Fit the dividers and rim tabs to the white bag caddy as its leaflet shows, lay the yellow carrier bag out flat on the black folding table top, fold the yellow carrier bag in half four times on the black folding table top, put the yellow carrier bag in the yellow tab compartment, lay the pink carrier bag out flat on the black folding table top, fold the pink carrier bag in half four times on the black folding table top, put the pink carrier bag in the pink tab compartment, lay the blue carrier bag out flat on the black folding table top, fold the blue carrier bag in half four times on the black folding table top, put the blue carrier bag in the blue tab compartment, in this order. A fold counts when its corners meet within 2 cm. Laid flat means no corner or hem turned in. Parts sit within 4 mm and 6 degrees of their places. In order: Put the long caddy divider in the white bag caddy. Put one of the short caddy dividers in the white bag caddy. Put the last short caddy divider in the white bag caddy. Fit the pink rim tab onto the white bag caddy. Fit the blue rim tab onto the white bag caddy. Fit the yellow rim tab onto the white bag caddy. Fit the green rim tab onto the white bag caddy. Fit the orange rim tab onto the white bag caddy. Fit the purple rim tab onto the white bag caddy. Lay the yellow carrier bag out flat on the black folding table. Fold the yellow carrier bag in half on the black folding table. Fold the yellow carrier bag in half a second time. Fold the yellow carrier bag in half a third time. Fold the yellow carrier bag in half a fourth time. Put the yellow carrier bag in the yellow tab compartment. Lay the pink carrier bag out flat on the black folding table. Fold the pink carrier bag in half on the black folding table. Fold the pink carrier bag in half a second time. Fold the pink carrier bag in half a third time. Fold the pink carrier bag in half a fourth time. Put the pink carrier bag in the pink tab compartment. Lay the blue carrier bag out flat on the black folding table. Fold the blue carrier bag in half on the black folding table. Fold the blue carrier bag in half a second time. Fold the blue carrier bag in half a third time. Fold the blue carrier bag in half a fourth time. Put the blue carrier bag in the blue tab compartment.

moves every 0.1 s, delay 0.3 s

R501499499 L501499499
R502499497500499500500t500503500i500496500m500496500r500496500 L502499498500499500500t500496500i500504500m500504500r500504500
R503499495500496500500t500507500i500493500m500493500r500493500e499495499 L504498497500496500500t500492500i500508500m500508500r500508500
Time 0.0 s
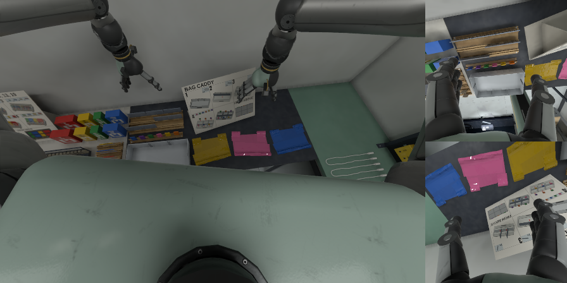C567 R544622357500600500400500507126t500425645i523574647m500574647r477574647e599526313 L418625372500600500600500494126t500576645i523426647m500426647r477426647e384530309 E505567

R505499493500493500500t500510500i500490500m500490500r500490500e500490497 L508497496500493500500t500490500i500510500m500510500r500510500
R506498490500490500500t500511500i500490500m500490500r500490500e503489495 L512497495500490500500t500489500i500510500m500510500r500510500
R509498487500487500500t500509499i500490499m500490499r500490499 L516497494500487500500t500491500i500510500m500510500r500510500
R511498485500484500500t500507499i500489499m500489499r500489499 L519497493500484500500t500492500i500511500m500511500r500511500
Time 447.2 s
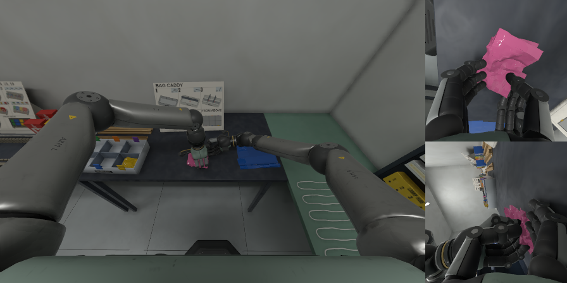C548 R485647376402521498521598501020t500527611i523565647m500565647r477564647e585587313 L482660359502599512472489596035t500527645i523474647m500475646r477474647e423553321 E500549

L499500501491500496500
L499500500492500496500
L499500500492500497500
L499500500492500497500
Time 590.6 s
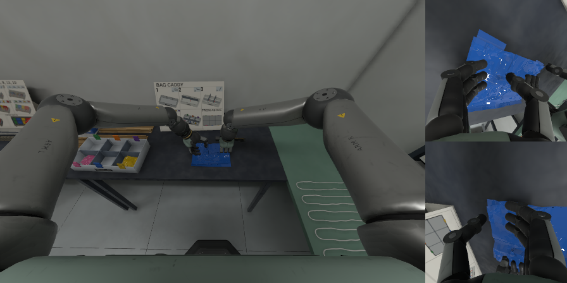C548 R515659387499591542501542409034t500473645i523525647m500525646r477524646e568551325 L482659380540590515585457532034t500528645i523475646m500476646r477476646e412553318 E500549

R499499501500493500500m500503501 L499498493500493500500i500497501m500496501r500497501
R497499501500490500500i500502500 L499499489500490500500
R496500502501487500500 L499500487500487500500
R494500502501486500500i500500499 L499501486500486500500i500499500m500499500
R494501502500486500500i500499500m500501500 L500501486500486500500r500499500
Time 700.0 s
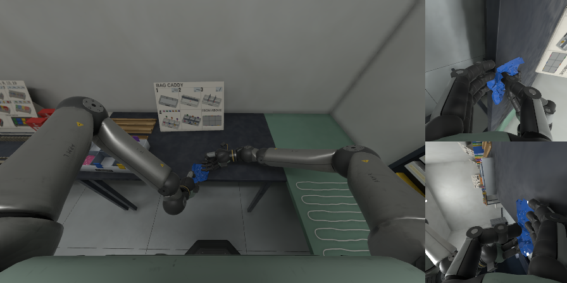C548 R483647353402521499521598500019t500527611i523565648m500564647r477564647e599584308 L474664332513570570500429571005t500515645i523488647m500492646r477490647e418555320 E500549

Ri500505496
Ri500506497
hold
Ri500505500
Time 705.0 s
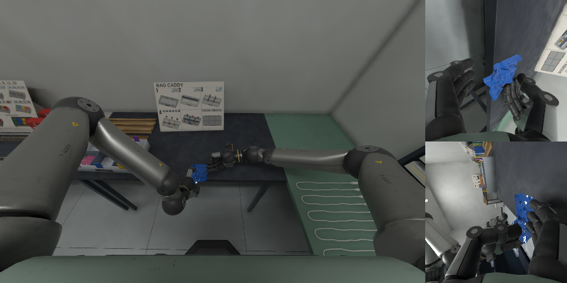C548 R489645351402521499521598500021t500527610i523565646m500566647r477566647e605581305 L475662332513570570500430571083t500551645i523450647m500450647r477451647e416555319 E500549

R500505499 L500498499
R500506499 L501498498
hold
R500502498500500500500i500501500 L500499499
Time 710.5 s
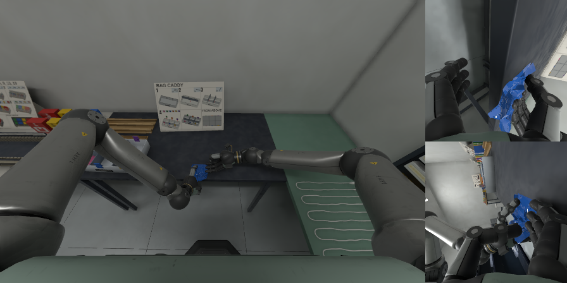C548 R488647351402520499520598501020t500527611i523566646m500564647r477564647e603583306 L476674340513570570500429571103t500562644i523441647m500441647r477442647e415563318 E500549

R495495501i500497501
R491498503i500497500 Lt500496501
R489499503t500500499
R489499504 Lt500495501
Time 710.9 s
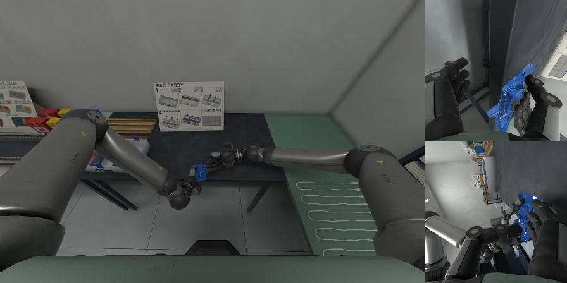C548 R488643351402521499521598500021t500527610i523568647m500566647r477565647e605581305 L476674340513570570500429571103t500562645i523441647m500441647r477442647e415563318 E500549

R492500502t500500499
R495501500
R498504500t500500501
R498506499
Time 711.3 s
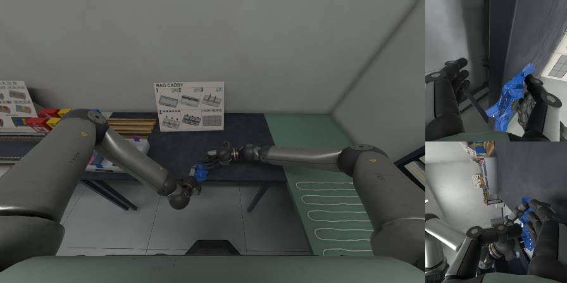C548 R484643352402521499521598500021t500527610i523565647m500566647r477565647e602582307 L476674340513570570500429571103t500562645i523441647m500441647r477442647e415563318 E500549

R499509499 Lt500495501
R499509499
R499505499
R500502499 Lt500494501
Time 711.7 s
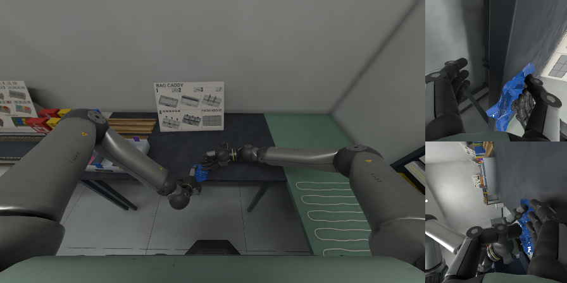C548 R483646352402521499521598500021t500527611i523566647m500566647r477565647e600583308 L476674340513570570500429570102t500561645i523441647m500441647r477442647e415563318 E500549

Ri500501500
Ri500502499
Ri500503499 L499500499t500497501m500501500r500501500
Ri500504499 L500495499t500499500i500504500m500504500r500504500
Ri500505499 L500490499i500507500m500508500r500507500e485501495
Ri500506499 L499488499i500510500m500510500r500510500e482501494
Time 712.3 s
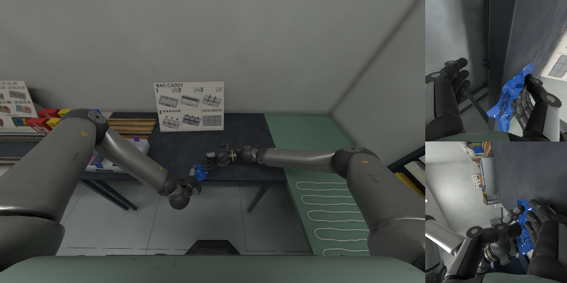C548 R483647353402521499521598500019t500527611i523565647m500564647r477563647e599584308 L476674340513570570500429570102t500561645i523441647m500441647r477442647e415563318 E500549

L499489498t500501500i500511500m500511500r500511500e484502494
Ri500507498 L500490497i500511500m500511500r500511500e489502495
R500502499 L500491495t500496500i500499500m500499500r500499500e492500497
Ri500507497 L500492494t500489501i500500499m500501500r500500499e495499498
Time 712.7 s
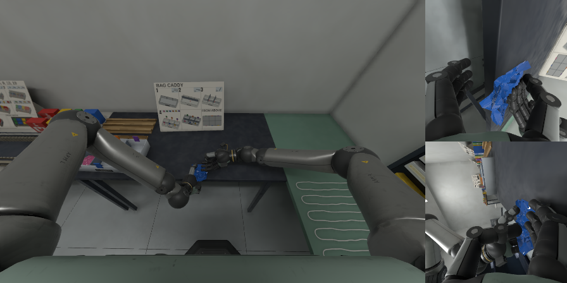C548 R483647353402521499521598500019t500527611i523565647m500564647r477563647e599584308 L476670339513570570500429571094t500560645i523447647m500448647r477448647e410563316 E500549

L500493492t500495500i500502500m500502500r500502500e497499499
Ri500508496 L499496492t500494500e498500499
Ri500508497 L499497493t500494499i500505500m500504500r500505500e498501499
L499499493t500493500r500503500e500500501
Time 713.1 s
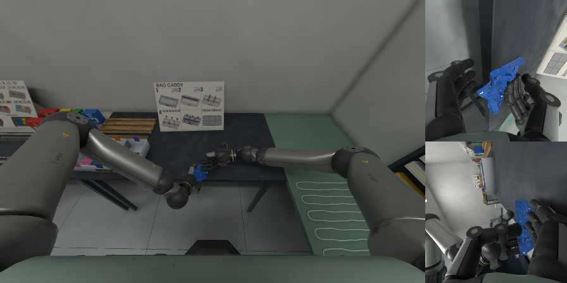C548 R483647353402521499521598500019t500527611i523565647m500564647r477564647e599584308 L476666337513570570500430571084t500556646i523453647m500454647r477454647e406563315 E500549

Ri500507498 L499500494t500493500e502500501
Ri500505499 L499500494t500495500e502500501
Ri500503500 L499501494t500495500e503500501
Ri500500501 L500502494t500496500e505500502
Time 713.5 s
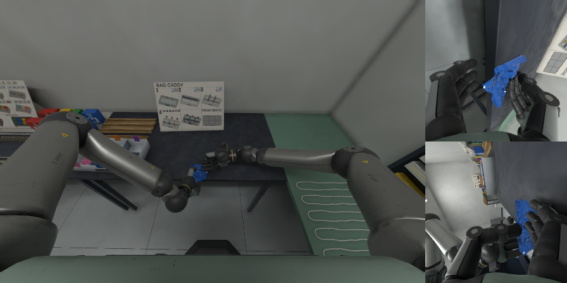C548 R482647353402521499521598501019t500527611i523566646m500564647r477564647e599584308 L476665335513570570500430571075t500551645i523458647m500458647r477458647e406563315 E500549

Ri500499502 L500502494t500499500e506500502
L500503495t500497500i500503500m500503500r500503500e506500503
Ri500501501 L500505496t500499500i500501500m500501500r500501500e507501503
Ri500503500 L500506497t500498500i500501500e507502502
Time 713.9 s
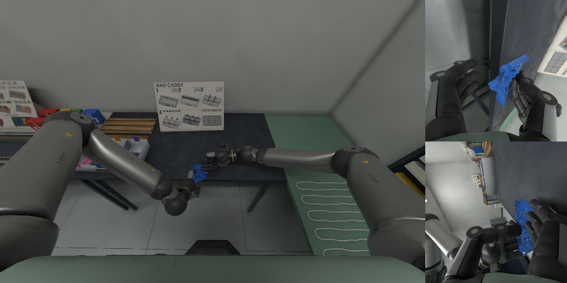C548 R483647353402521499521598500019t500527611i523565646m500564647r477564647e599584308 L475666332513570570500429571069t500545645i523458647m500458647r477459647e408563316 E500549

Ri500504498 L499506496i500499500r500499500e504503501
Ri500506496 L500505495e494511496
L500505495e485520491
Ri500505496 L499504495e483521489
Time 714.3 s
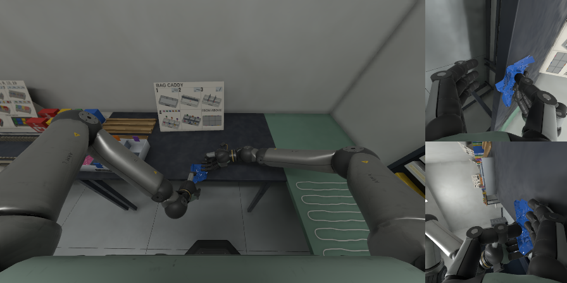C548 R483647353402521499521598500019t500527611i523564648m500563647r477563648e599584308 L475668331513570570500429571066t500544645i523460647m500460647r477460647e411563317 E500549

Ri500507497 L499502496e488517491
Ri500507498 Le494510495
Ri500505500
Ri500501501 L500500499t500497500
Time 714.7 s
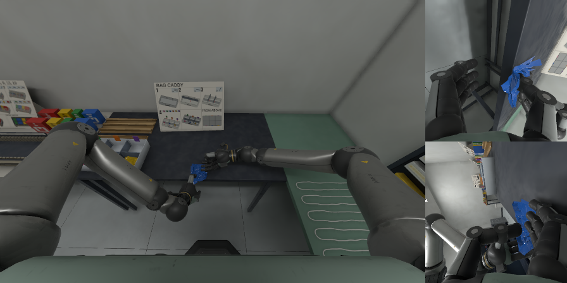C548 R483647353402521499521598500019t500527611i523565646m500563647r477563648e599584308 L476670329513570570499430571066t500543645i523459647m500460647r477460647e406570313 E500549

Ri500499502
Ri500498502
Ri500499502 Lt500496499
Ri500501501 L500496502i500503500m500503500r500503500
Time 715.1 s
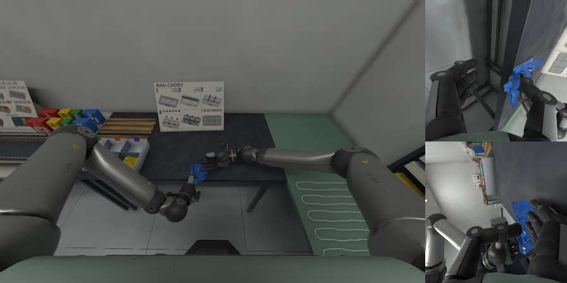C548 R482647353402521499521598500019t500527611i523565646m500564647r477563647e599584308 L475671329513570570500429571067t500544645i523459647m500460647r477460647e405572312 E500549

Ri500502499 L500488509t500494500i500507500m500507500r500507500
Ri500503498 L499485514t500492500i500510500m500510500r500510500
Ri500506496 L499489514t500490501i500512500m500511500r500511500
L499493510t500488500i500512500m500512500r500512500
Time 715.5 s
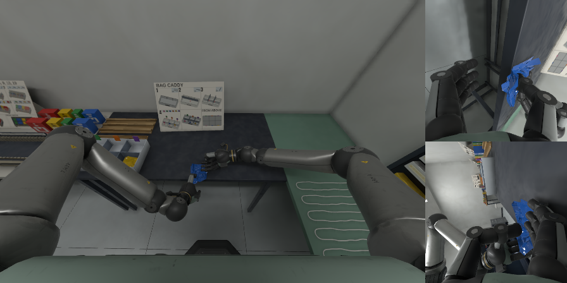C548 R482647353402521499521598500018t500527611i523564648m500563647r477563648e599584308 L476669330513570570500429571064t500542645i523460647m500461647r477460647e404572312 E500549

Ri500507496 L500495503t500488500i500512500m500512500r500512500
Ri500507497 L500495497t500488500i500512500m500512500r500512500
Ri500508498 L500495495t500488500i500511500m500506500r500511500
Ri500505499 L500496496t500489500i500505500m500506500r500506500
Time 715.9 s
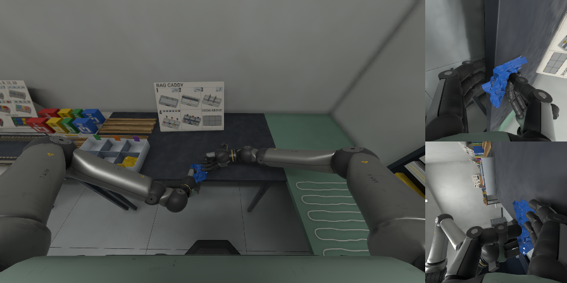C548 R483647353402521499521598500018t500527611i523565646m500563647r477563648e599584308 L476665335513570570500430571045t500533645i523471647m500471647r477471647e393575305 E500549

Ri500502501 L500499496t500494500i500500499m500505500r500504500
Ri500499502 Lt500499499i500502499m500502499
Ri500497503 L500500497t500496499i500505499m500503499r500503499
Lt500493497i500507499m500504498r500505498
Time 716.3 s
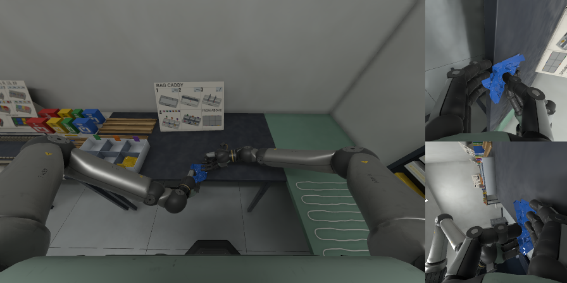C548 R482647353402521499521598501019t500527611i523565646m500564647r477563647e599584308 L475663334513570570500430571020t500519645i523483647m500482647r477484647e393574305 E500549

Ri500500501 L500499498t500498500i500501500m500501500r500500499
Ri500502499 Lr500499500
Li500498501
Lr500499501
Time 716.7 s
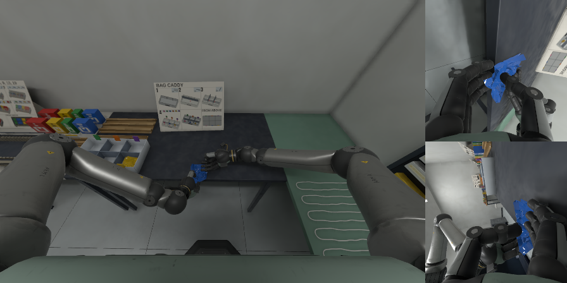C548 R483647353402521499521598500018t500527611i523563648m500563647r477563648e599584308 L475664333513570570500430571011t500515644i523487646m500486646r477488646e394573305 E500549

Ri500503498
Ri500505497 Lt500496500i500503500m500503500r500502500
Ri500506496 Lr500502500
Ri500507497 Li500503500r500502500
Ri500508497 Lt500495500m500503500r500502500
Ri500506499 Lt500495500i500502500m500503500r500503500
Ri500503501 Li500503500m500504500
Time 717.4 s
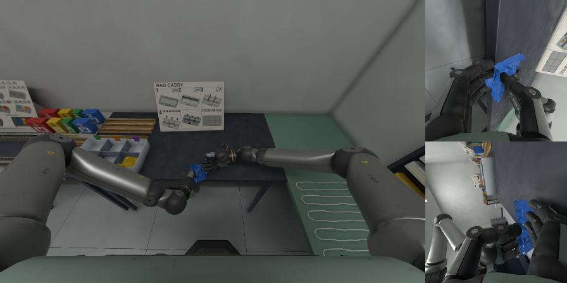C548 R482647353402521499521598500019t500527611i523565645m500563647r477563648e599585308 L476663333513570570500430571007t500513644i523487647m500488646r477487646e394573305 E500549

Ri500499502 Lm500504499
Ri500498502 Li500504499
Ri500500502
Ri500501501
Ri500502499
Ri500504497
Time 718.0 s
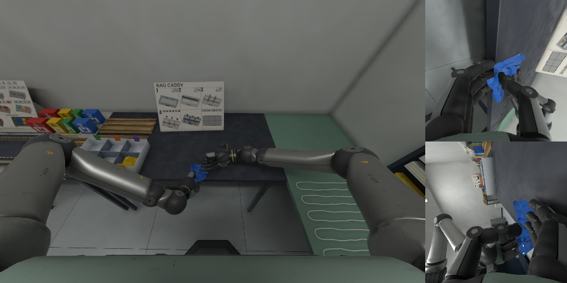C548 R483647353402521499521598500019t500527611i523564647m500563647r477563648e599584308 L475663333513570570499430571001t500509645i523488647m500491647r477490646e393573305 E500549

Ri500506496 Li500503499
Ri500505496 L502499499499500499500i500502499
Ri500507496 L502496500496500499500
Ri500508497 L501494502494501500500e471535462
Ri500507499 L498493503493501500500i500501499e481533467
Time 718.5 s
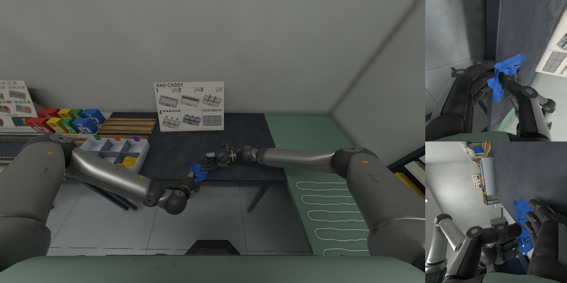C548 R483647353402521499521598500018t500527611i523564647m500563647r477563648e599585308 L476663333513570570499430571001t500509645i523488647m500491647r477490646e393573305 E500549

Ri500502501 L498493504493501500500e495526480
Ri500498502 L498493504493500500500e504520490
Ri500496503 L499493505492500500500e511512502
Ri500496503 L500492506491500500500i500505498e515505510
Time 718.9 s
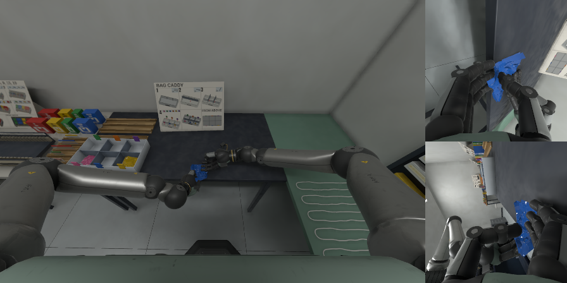C548 R483647353402521499521598501019t500527611i523566645m500564647r477564647e599584308 L477662333514576564499436577000t500509645i523488647m500491646r477490646e385586293 E500549

Ri500499501 L500492506488500501500i500502500
Ri500502499 L500492506485500501500i500500501e515487522
Ri500503498 L500493506485500500500e511477522
L500493506485500500500e509474521
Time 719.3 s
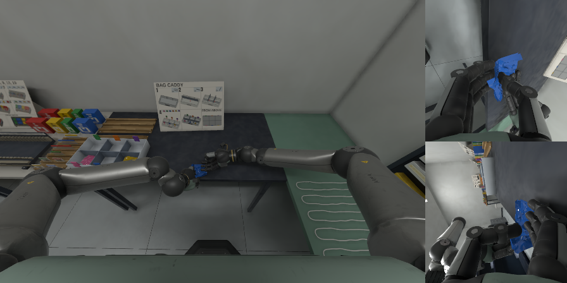C548 R483647353402521499521598500018t500527611i523563648m500563647r477562648e599584308 L475659335515583554499446584000t500509645i523489646m500491646r477490646e387591291 E500549

Ri500502499 L499494507484500500500i500499500e509475519
Ri500504499 L500494507484500500500e509476517
Ri500505498 L500495507485500500500e510478515
Ri500507498 L500496508485500500500e512479515
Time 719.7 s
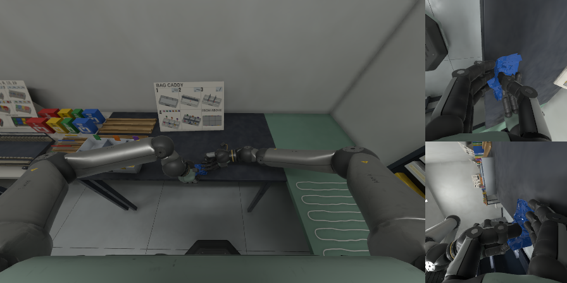C548 R482647353402521499521598500018t500527611i523564647m500563647r477562648e599584308 L475656337515593534499466594000t500509645i523489647m500491646r477490646e392583300 E500549

Ri500508498 L500498508484501499500e512480514
Ri500509498 L499498508485501499500e515481514
L499497508485500500500e517483513
Ri500509497 L500498508485500500500e522485514
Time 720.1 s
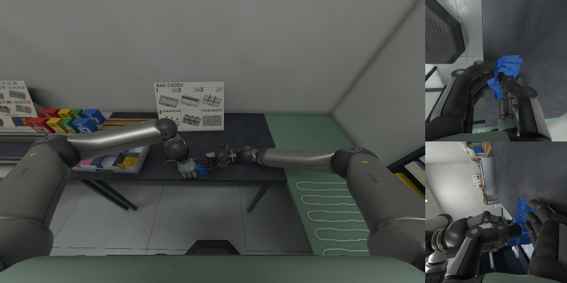C548 R482647353402520499520598500018t500527611i523565647m500563647r477562648e599585308 L475655340516598512498489599000t500509645i523489647m500491646r477490646e396574307 E500549

Ri500509497 L500499507487500499500e521485513
L500500507489500499500e521488511
Ri500510497 L499501507489500500500e524490510
L499502506489500500500e528490512
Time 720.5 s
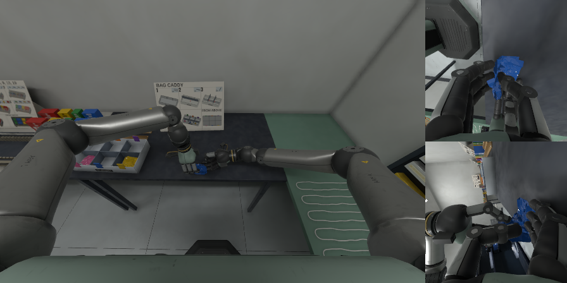C548 R482647352402520499520598501019t500527611i523566647m500564647r477563648e599584308 L475654344517598488499512599000t500509645i523489647m500491646r477490646e403566313 E500549

L500502506490499500500e528491510
L500502506490499500500e531493508
Ri500510496 L499502505492500499500e528496508
L499502505495500499500e523498506
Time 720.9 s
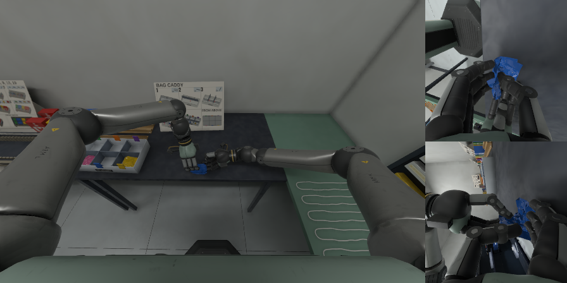C548 R482647352402520499520598501019t500527611i523566647m500564647r477563647e599584307 L474655346518594471499529596000t500509645i523489647m500491646r477490646e413561318 E500549

Ri500509496 L499503504496500500500e523501505
L499504503496500500500e523503504
Ri500509497 L500505503496500500500e525503503
Ri500508498 L500504503496500500500e526502501
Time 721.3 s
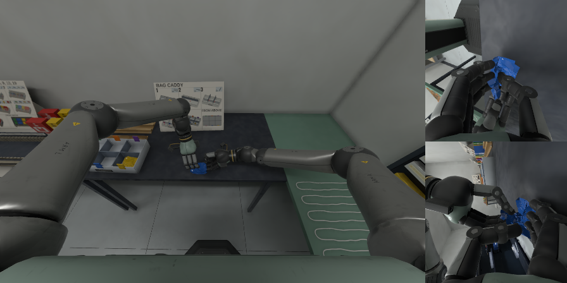C548 R482647352402520499520598501020t500527611i523566646m500564647r477564647e599585307 L474656349519590460499540591000t500509645i523489647m500491646r477490646e423559321 E500549

Ri500506499 L500502501e518504501
Ri500504500 Le508503501
Ri500504500
hold
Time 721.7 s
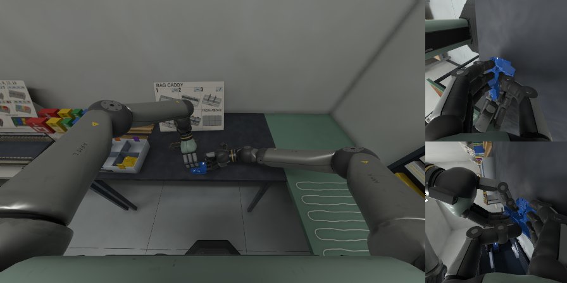C548 R482647352402520499520598501020t500527611i523566646m500564647r477564647e599584307 L474658351519587455499546589000t500509645i523489647m500491646r477490646e433559322 E500549

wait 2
Ri500506498 L499500498
Ri500506497 L498500497
Ri500507496
hold
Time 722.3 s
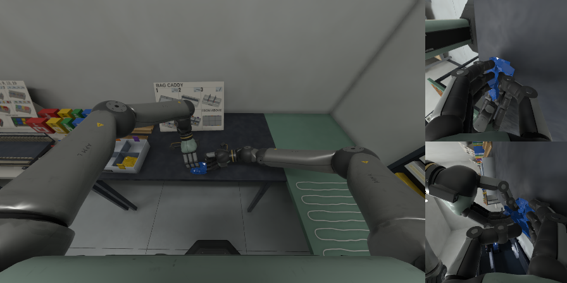C548 R482647352402520499520598500019t500527611i523565647m500564647r477563647e599584307 L474658351519587454499547588000t500509645i523489647m500491646r477490646e433559322 E500549

Ri500508496 L500499499
Ri500508497
Ri500507499 L500499498500500499500
Ri500502501 L501499497501501498500
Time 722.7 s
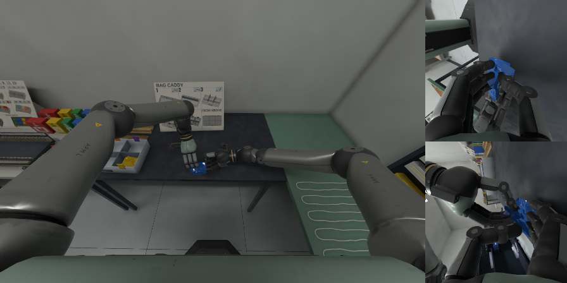C548 R482647352402520499520598501019t500527611i523565646m500564647r477563647e599584307 L474658351519587454499547588000t500509645i523489647m500491646r477490646e433559322 E500549

Ri500499502 L502499496501503497500
Ri500498502 L503499496501503497500
R501501499i500499502 L502500497502502497500
R501499499i500501501 L501500497502502497500
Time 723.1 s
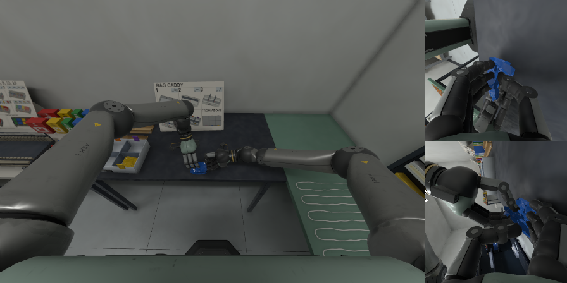C548 R482647352402520499520598501019t500527611i523565646m500564647r477563647e599584307 L474658350520587455500546589000t500509645i523489647m500491646r477490646e432559322 E500549

R502498499i500502499 L500500496502503498500
R504496499 L501501497503503500500
R506495499 L501501497504502500500
R506496499 L501501497504502500500
